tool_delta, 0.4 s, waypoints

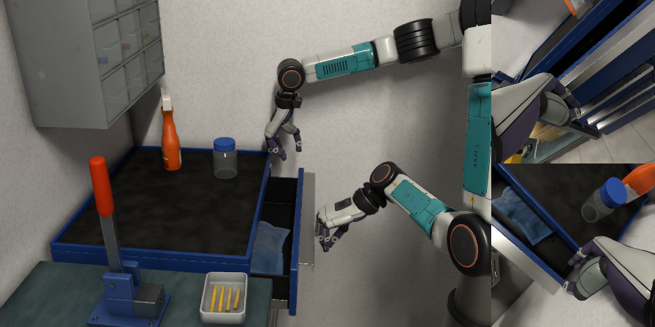R 115 563 1183, 50 87 2, -87 50 4, 32, tips 15 24 122, 21 71 123, 4 71 123, -12 72 120, -28 73 108. L 186 682 922, -12 99 1, 98 12 -13, 0, tips 15 -42 123, 21 -55 121, 4 -50 123, -13 -52 119, -27 -54 107. Camera 765, -1 45 89, 100 2 0

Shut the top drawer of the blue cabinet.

R500500500500500500501t500500500i500500500m500500500r500500500l500500500 L500444505505500501500t500494498i500502500m500499500r500500500l500501500
